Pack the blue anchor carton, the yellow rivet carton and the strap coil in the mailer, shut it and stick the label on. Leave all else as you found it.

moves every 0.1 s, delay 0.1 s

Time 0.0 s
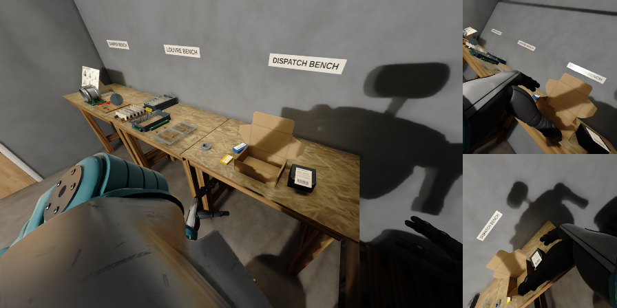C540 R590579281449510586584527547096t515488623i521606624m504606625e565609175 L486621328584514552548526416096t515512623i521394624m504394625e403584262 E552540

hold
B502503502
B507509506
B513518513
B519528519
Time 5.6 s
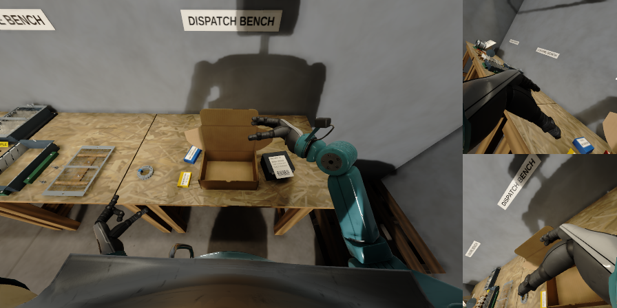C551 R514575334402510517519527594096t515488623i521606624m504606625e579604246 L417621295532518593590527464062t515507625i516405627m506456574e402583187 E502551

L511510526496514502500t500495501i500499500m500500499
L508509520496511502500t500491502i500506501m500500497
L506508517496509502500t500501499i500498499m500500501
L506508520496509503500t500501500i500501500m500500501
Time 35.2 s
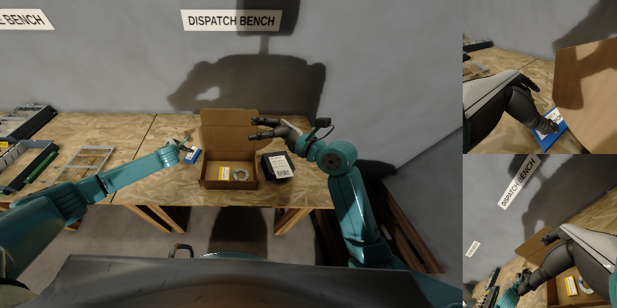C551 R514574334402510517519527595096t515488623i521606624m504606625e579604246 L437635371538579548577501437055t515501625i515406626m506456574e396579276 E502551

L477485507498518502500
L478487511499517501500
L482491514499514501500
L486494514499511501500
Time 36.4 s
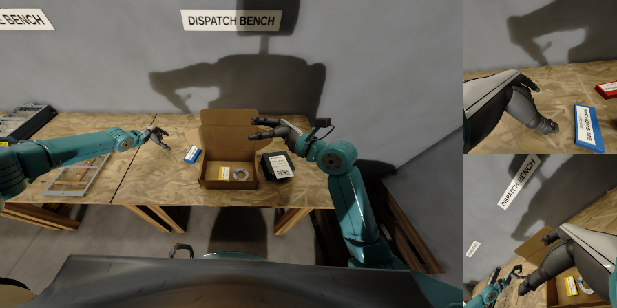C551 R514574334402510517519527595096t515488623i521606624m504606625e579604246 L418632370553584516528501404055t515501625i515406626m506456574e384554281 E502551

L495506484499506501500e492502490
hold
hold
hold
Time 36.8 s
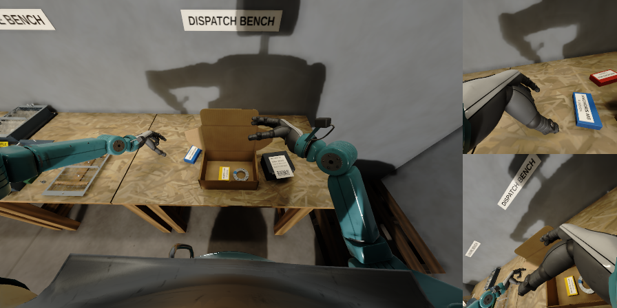C551 R514575334402510517519527594096t515488623i521606624m504606625e579604246 L417633367552584514524501403055t515501625i515406626m506456574e382554278 E502551

L501500499
Lt500499500i500501500
L499500500500497500500
L500499501500495499500t500494501i500506501m500501499
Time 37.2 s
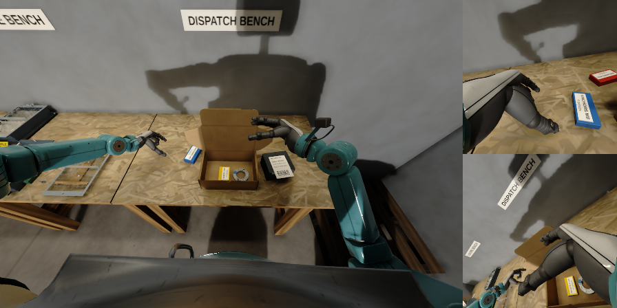C551 R514574334402510517519527595096t515488623i521606624m504606625e579604246 L417633367553584515527500404054t515500625i515407626m506456574e382553279 E502551

L502498501500495499500t500497500i500503500m500501500
L502499500500492499500t500497500i500503500
L501498501501487499500t500503499i500497499m500500501
L505499503502484499500t500501500i500499500
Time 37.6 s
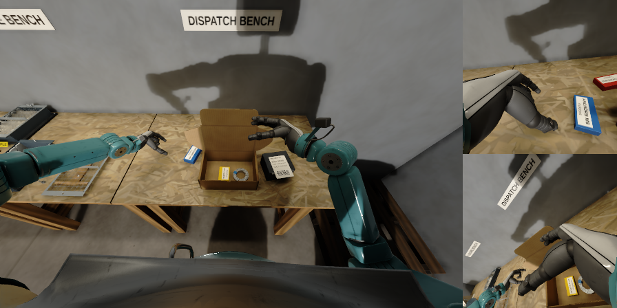C551 R514574334402510517519527595096t515488623i521606624m504606625e579604246 L418632367552583520537500407049t515497625i515410626m506457574e381560274 E502551

L514503504502483499500t500493500i500507500m500500499
L521505504502484498500t500499500i500501500m500499500
L522506503502486499500t500494500i500505500m500500499
L521506502502489499500t500503500i500496500m500500501
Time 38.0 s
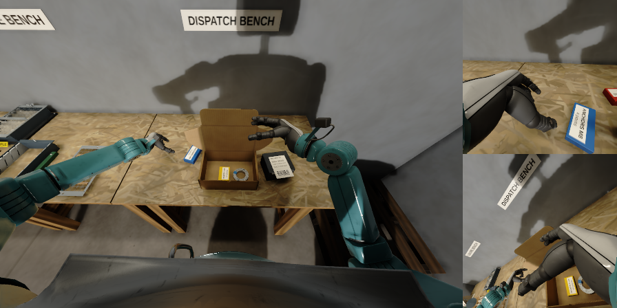C551 R514575334402510517519527595096t515488623i521606624m504606625e579604246 L426634369547581535559501419044t515494625i515413626m506456574e386572271 E502551

L522506501502490499500
L524507501502489499500
L528507502502487498500
L529506502501485498500
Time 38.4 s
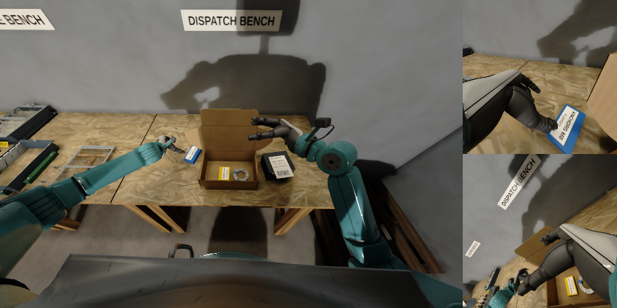C551 R514574334402510517519527595096t515488623i521606624m504606625e579604246 L437637371542579545572501431049t515497625i515409626m506457574e394581272 E502551

L525504502501484498500
L520502502501485499500
L515500502501486499500e523508508
L512499501501487499500
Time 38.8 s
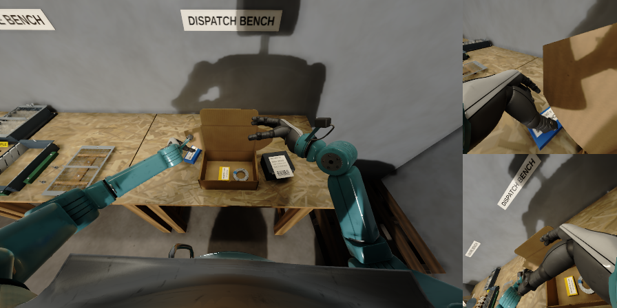C551 R514574334402510517519527595096t515488623i521606624m504606625e579604246 L444638372533578553584500447049t515497625i515409626m506457574e406587275 E502551

L510501501501488499500
L508505501501490499500
L505512501501494500500
L502514501
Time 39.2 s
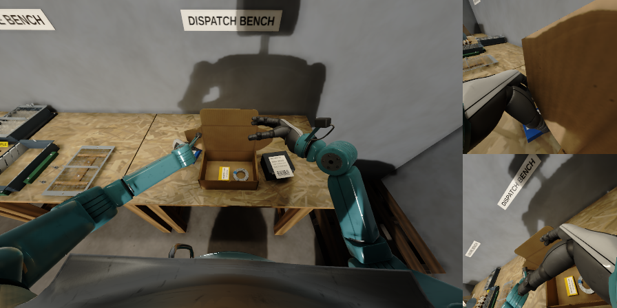C551 R514575334402510517519527594096t515488623i521606624m504606625e579604246 L447640372526577559591500459049t515497625i515409626m506457574e414590277 E502551

hold
L500502500
hold
hold
L499500499499504500500t500504500i500496500
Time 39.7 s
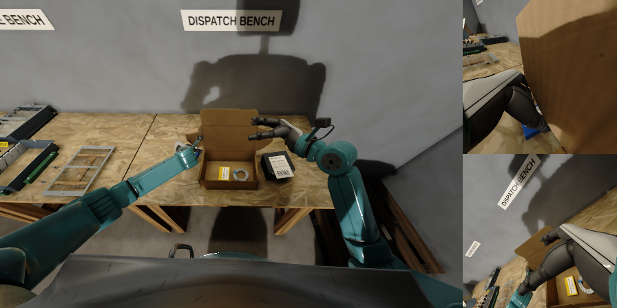C551 R514575334402510517519527595096t515488623i521606624m504606625e579604246 L447642372526577559591500459049t515497625i515409626m506457574e415590277 E502551

L498499499499509501500
L496498498499514501500
L495498498499517502500
L495498498498518502500
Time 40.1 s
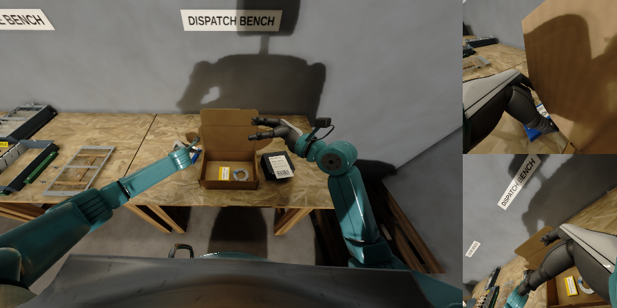C551 R514574334402510517519527595096t515488623i521606624m504606625e579604246 L446641371535578552582501443055t515501625i515406626m506457574e408588275 E502551

L495497498498518502500e476486499
L493497497499518501500e475484499
L492496496499518501500
L489494493498516501500
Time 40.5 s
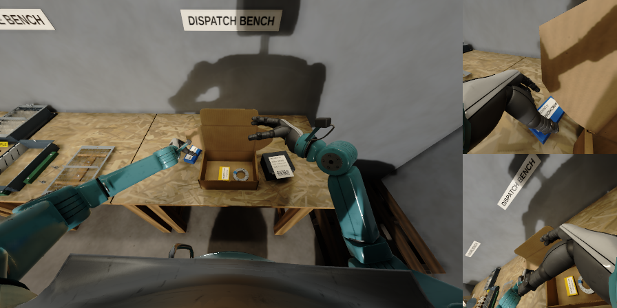C551 R514574334402510517519527595096t515488623i521606624m504606625e579604246 L444640370545580540564502423055t515501625i515406626m506457574e398582274 E502551

L488493491499514501500
L488494490499511501500
L489494490499509501500
L486492489499508501500
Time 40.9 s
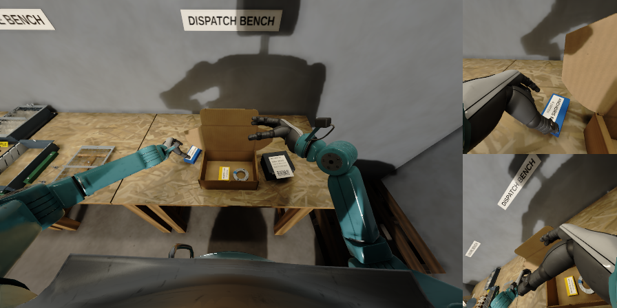C551 R514574334402510517519527595096t515488623i521606624m504606625e579604246 L438637365550582529549501413055t515501625i515406626m506457574e389576272 E502551

L484491487499510501500
L483491486499514501500
L483492486498516502500
L487494490498514502500
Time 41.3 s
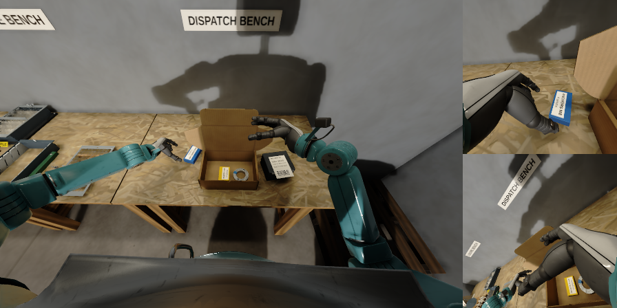C551 R514574334402510517519527595096t515488623i521606624m504606625e579604246 L432634359552583519533501406055t515501625i515406626m506457574e381566269 E502551

L491496494499510501500
L495498497
hold
hold
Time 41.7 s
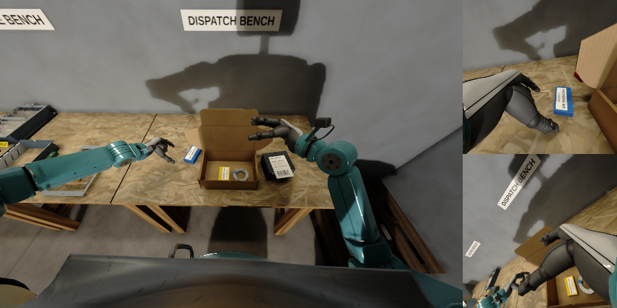C551 R514574334402510517519527595096t515488623i521606624m504606625e579604246 L430633357553584514525500403055t515501625i515406626m506457574e378561270 E502551

hold
L502501501500496500500t500497500i500503500
L505502502500491499500
L507503503501487498500
L508502505502484498500i500501500m500500499
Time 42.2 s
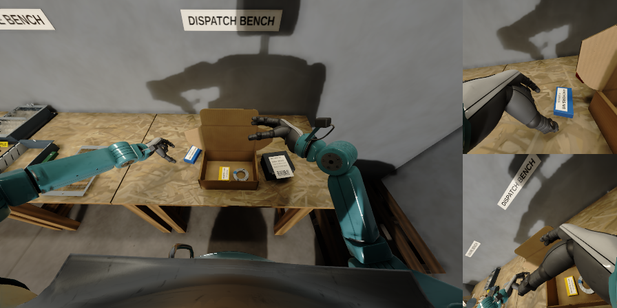C551 R514574334402510517519527595096t515488623i521606624m504606625e579604246 L431633358552583518533500406051t516498625i515408626m506457574e380566268 E502551

L508503506502482498500t500494500i501506500m500500498e512521498
L509503506502482498500t500501500i500499500m499500500
L509503507502483498500t500495500i500505500m500500499
L509504506501484499500t500502499i500498499m500500501
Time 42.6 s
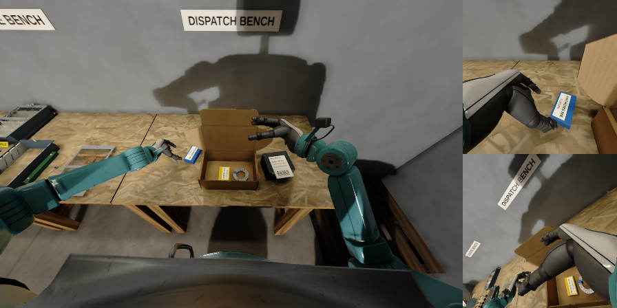C551 R514575334402510517519527595096t515488623i521606624m504606625e579604246 L434634361548581533556501417048t515496625i515410626m506457573e386575267 E502551

L510504507501485499500
L512503509502485499500i500497500
L514503510502484498500
L515502511501483498500
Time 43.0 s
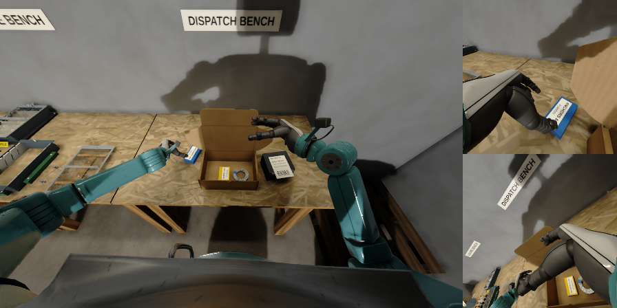C551 R514575334402510517519527594096t515488623i521606624m504606625e579604246 L439636365540579547575501434049t516497624i515409626m506457574e395583270 E502551

L516502510501484499500
L515502510502484499500e531510514
L513504509502486499500
L511507507501489499500
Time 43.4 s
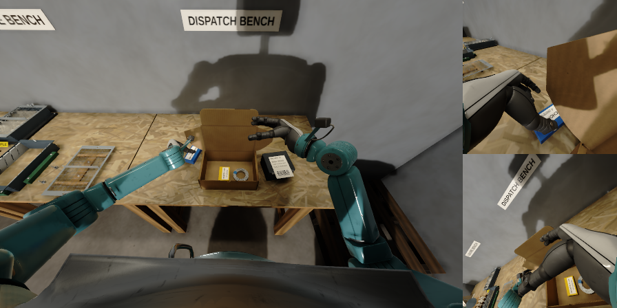C551 R514575334402510517519527594096t515488623i521606624m504606625e579604246 L444637370531577556587501451049t516497624i515409626m506457574e408588275 E502551

L507512504500493499500
L503514502
L501510501
L500504500
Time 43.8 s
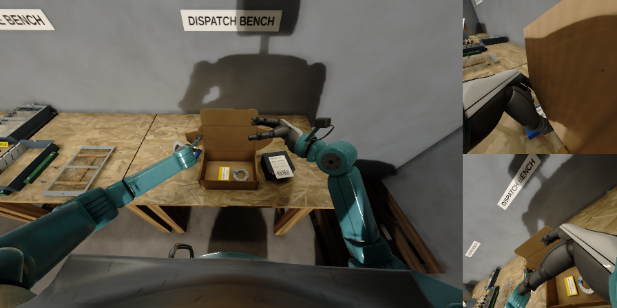C551 R514575334402510517519527594096t515488623i521606624m504606625e579604246 L447642371527577558591500459049t516497624i515409626m506457574e414590277 E502551

hold
hold
L499495498
L498490498
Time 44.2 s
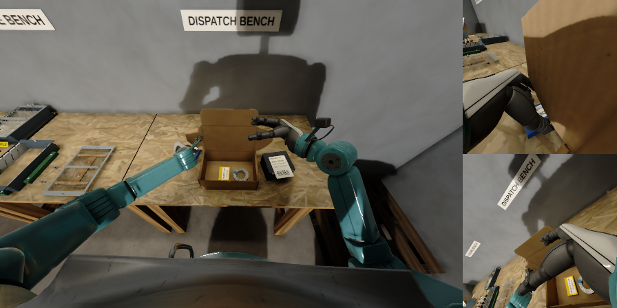C551 R514575334402510517519527595096t515488623i521606624m504606625e579604246 L447641371527577558591500459049t516497624i515409626m506457574e413590276 E502551

L499490500
L502495502
L502504502
L501512501
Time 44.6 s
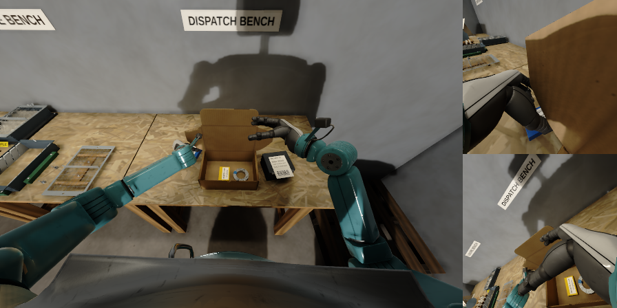C551 R514575334402510517519527594096t515488623i521606624m504606625e579604246 L447640371527577558591500459049t516497624i515409626m506457574e413589277 E502551

L500510500
L500504500
hold
hold
L498497498
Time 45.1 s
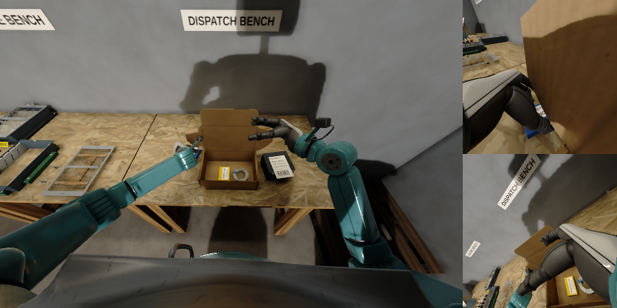C551 R514575334402510517519527595096t515488623i521606624m504606625e579604246 L447642371527577558591500458049t516497624i515409626m506457574e414590276 E502551

L497494497
L498492498
L500492500
L501494502
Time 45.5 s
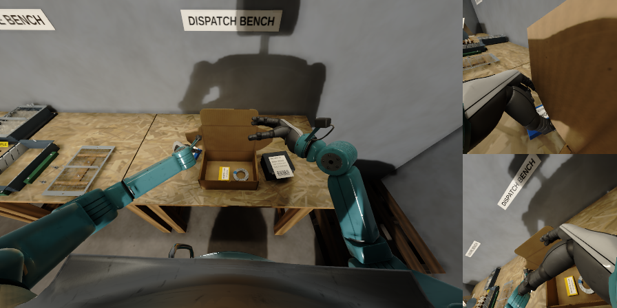C551 R514575334402510517519527595096t515488623i521606624m504606625e579604246 L446639371527577558591500459049t516497624i515409626m506457574e412590276 E502551

L502499503
L501507502500501500500
L501512501e502501501
L500509500e501500501
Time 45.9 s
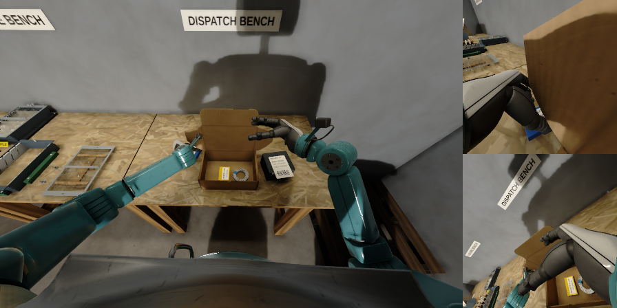C551 R514575334402510517519527594096t515488623i521606624m504606625e579604246 L447640371527577558591500458049t516497624i515409626m506457574e413590276 E502551

L500503500
hold
hold
L499496498
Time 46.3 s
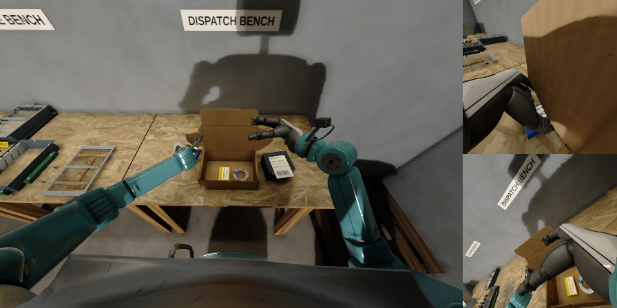C551 R514574334402510517519527595096t515488623i521606624m504606625e579604246 L447642371527577558591500458049t516497624i515409626m506457574e413590277 E502551

L498492497
L499491499
L500492501
L501496502
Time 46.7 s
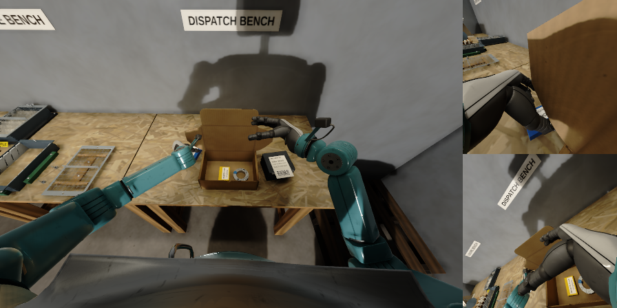C551 R514574334402510517519527595096t515488623i521606624m504606625e579604246 L446638371527577558591500458049t516497624i515409626m506457574e412589276 E502551

L501501502
L501508501
L501512501
L501509500
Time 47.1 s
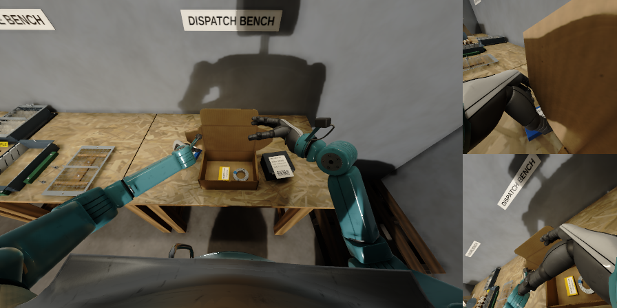C551 R514574334402510517519527594096t515488623i521606624m504606625e579604246 L447642372527577558591500458049t516497624i515409626m506457574e413590277 E502551

hold
hold
hold
L499495498
L499490497500499500500
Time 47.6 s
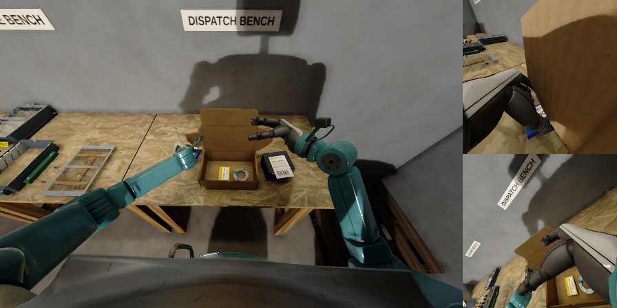C551 R514574334402510517519527595096t515488623i521606624m504606625e579604246 L447641371527577558591500458049t516497624i515409626m506457574e413590276 E502551

L500490499
L501495502500499500500
L501504502
L501512501
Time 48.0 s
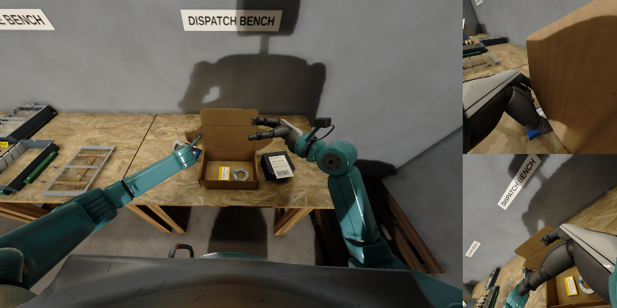C551 R514574334402510517519527595096t515488623i521606624m504606625e579604246 L447639371526577558591500459049t516497624i515409626m506457574e413590276 E502551

L500510500
L500504500
L500501500
Le499498502
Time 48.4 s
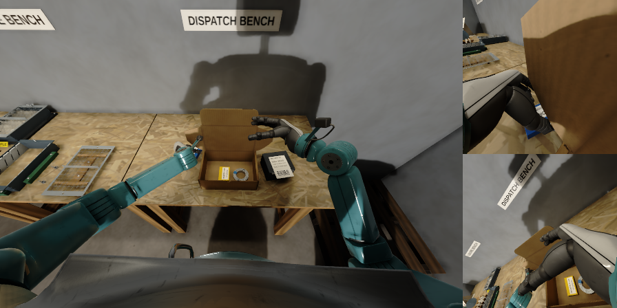C551 R514574334402510517519527595096t515488623i521606624m504606625e579604246 L447642371526577558591500459049t516497624i515409626m506457574e415590276 E502551

hold
hold
L500512500t500495501i500501500
L501524500t500493501i500504500
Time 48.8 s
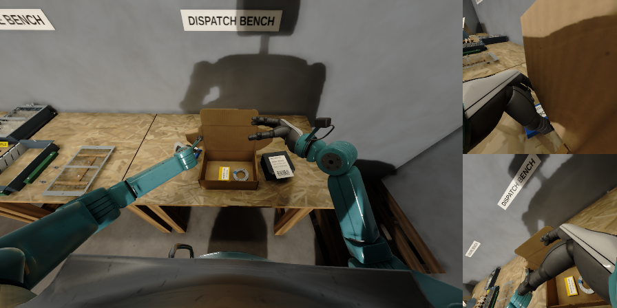C551 R514575334402510517519527595096t515488623i521606624m504606625e579604246 L447644372526577559591500459048t516496624i515410626m506457574e415590277 E502551

L501526500
L500520500t500497500i500504500
L500511500t500498500i500504500
Lt500498500i500504500
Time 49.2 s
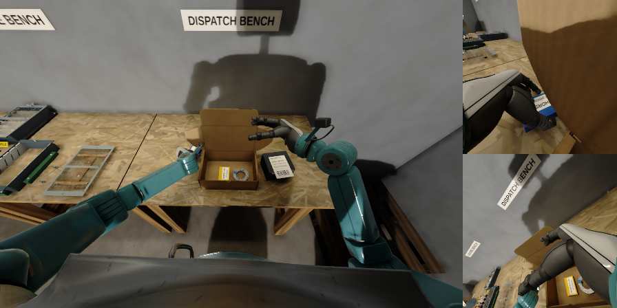C551 R514575334402510517519527594096t515488623i521606624m504606625e579604246 L447652371526577558591500459040t516491625i515414626m506457574e419592276 E502551

Lt500498500i500504500
Li500504500
Lt500497500i500504500
Li500500499
Lt500497500i500499500
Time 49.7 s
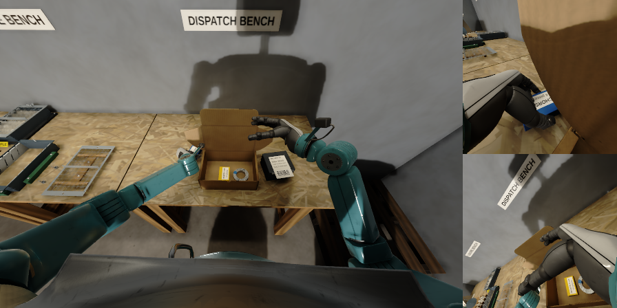C551 R514575334402510517519527595096t515488623i521606624m504606625e579604246 L447652372526577558591500459035t515487625i515418625m506457574e419592276 E502551

L500499500t500499500i500503500
L500495499t500493499i500510499m500500498
L499490496t501487498i501516498m500500497
L496486489t501485498i501515498m500500497e483498495
L494485483t502483498i502516498m500500497
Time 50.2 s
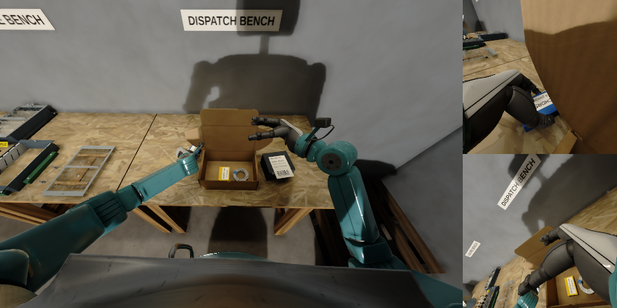C551 R514575334402510517519527595096t515488623i521606624m504606625e579604246 L446648368526577559591500459032t515486624i515421625m506457571e416592275 E502551

L493485481i502517498m500500497
L494487483m500500497
L497492490t501483497m500500497
L499497496
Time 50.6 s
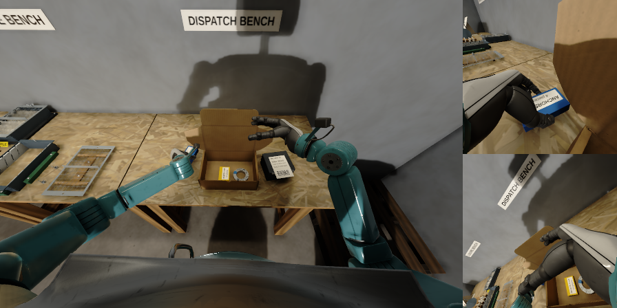C551 R514575334402510517519527595096t515488623i521606624m504606625e579604246 L444644363526577558591500459032t515486624i515422626m506456568e408592271 E502551

Lm500500497
L500500500
Lt502483498m500500497
hold
L500494495500503500500
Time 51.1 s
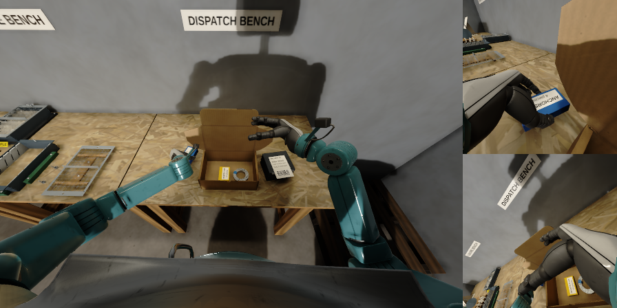C551 R514575334402510517519527595096t515488623i521606624m504606625e579604246 L444644362526577558591500459032t514486624i515422626m506456564e408592270 E502551

L499485486500507500500m500499499
L497476476500512500500
L498469470500516500500e458481483
L502469471500517500500e461478486
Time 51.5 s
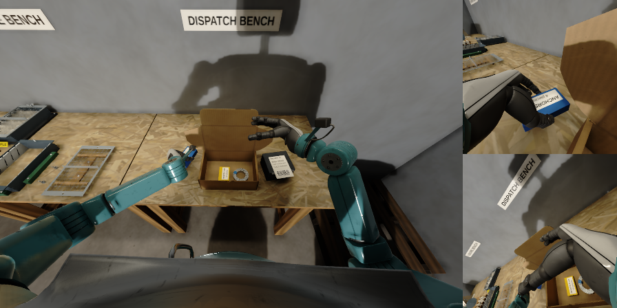C551 R514575334402510517519527595096t515488623i521606624m504606625e579604246 L444637355533577555585500448032t514486624i515422626m506456563e396587265 E502551

L509475476500517500500e472481490
L518481482500516500500e483487495
L527486487500517499500e493492501
L531491492500516499500e500497505
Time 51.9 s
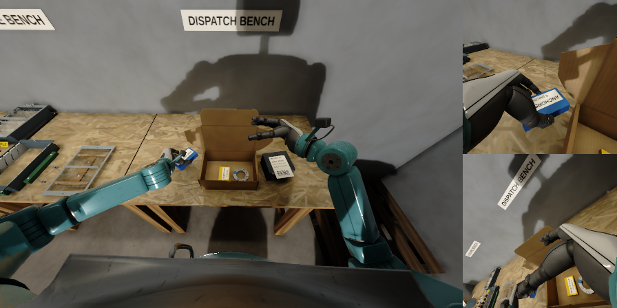C551 R514575334402510517519527595096t515488623i521606624m504606625e579604246 L450627345546577545570500429032t514486624i515422626m506455563e388581262 E502551

L529495496500513500500e505500507
L525498499500510500500e507502508
L522500500500508500500e508502508
L525501501500510500500e509503509
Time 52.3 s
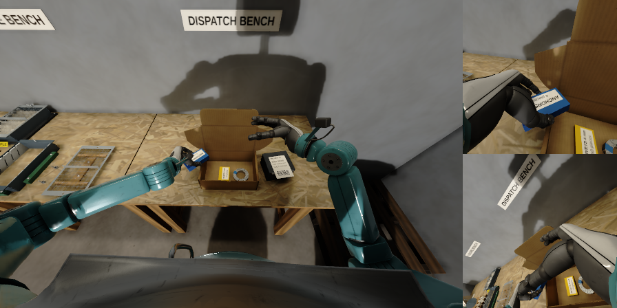C551 R514574334402510517519527594096t515488623i521606624m504606625e579604246 L462625344553577536556500417032t514486624i515422626m506455563e390582265 E502551

L533502502500513500500t503483497e513503513
L538505502500516500500e515502515
L539505502500519499500e515499516
L535507502500519499500e513497516
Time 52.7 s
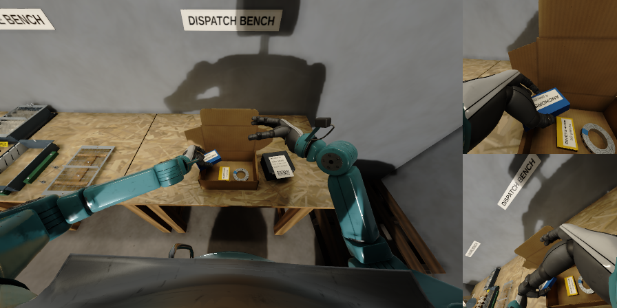C551 R514574334402510517519527595096t515488623i521606624m504606625e579604246 L476627344559577524538500407032t515486624i515421626m506455563e396583271 E502551

L530509502500519500500
L527511502500520500500
L525511502500520500500
L522513502500518500500
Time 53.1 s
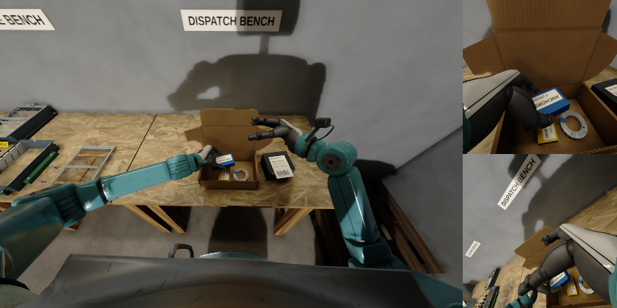C551 R514575334402510517519527594096t515488623i521606624m504606625e579604246 L490631344564577506509500400032t516486624i515421626m506455563e401580279 E502551

L520516501500516500500
L514521501500512500500
L507525501500507500500
L503525501500503500500t501492499i501508499
